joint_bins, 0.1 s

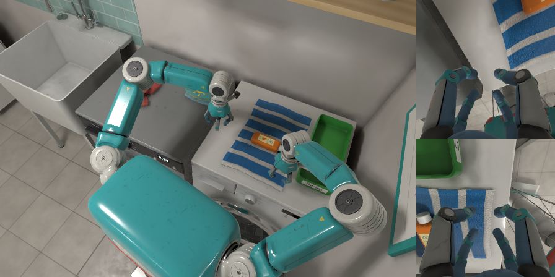R joints 137 59 -126 111 -52 62 90, 425 -209 948, -1 -1 -100, -80 60 0, 42, tips 0 -29 123, 27 0 123, 0 26 123, -27 0 123. L joints 113 47 -82 94 -66 90 10, 450 100 998, 0 0 -100, 49 -87 0, 40, tips 0 27 123, 26 0 123, 0 -26 123, -26 0 123. Torso joints 331. Base. Camera -111 -249 1871, 45 32 -83, 59 -81 1

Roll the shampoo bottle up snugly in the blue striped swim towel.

125 130 129 131 124 126 131 77 128 132 127 124 128 127 128 124 127 132 128 127 128 120 126 133 126 122 150 81 128 128 128 128 128 128 128 128 128 128 128 128 129 128 128 128
